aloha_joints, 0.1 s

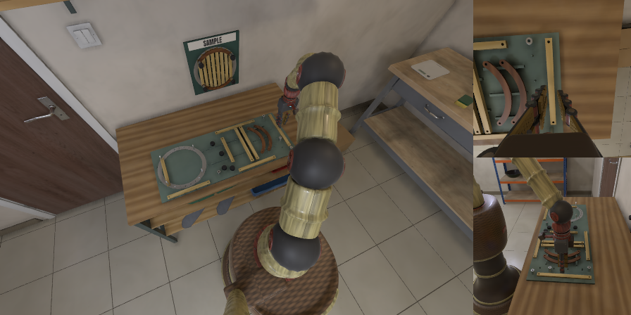R joints 34 40 24 71 0 44 -31, 606 -383 82, 0 0 -100, -5 -100 0, 23. Torso joints 243. Camera 41 158 939, 46 -21 -86, -41 -91 0
[0.590, 0.699, 0.415, 1.242, 0.006, 0.777, -0.546, 0.18, 0.243]

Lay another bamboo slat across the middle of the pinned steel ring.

[0.586, 0.716, 0.418, 1.233, 0.006, 0.766, -0.542, 0.18, 0.243]
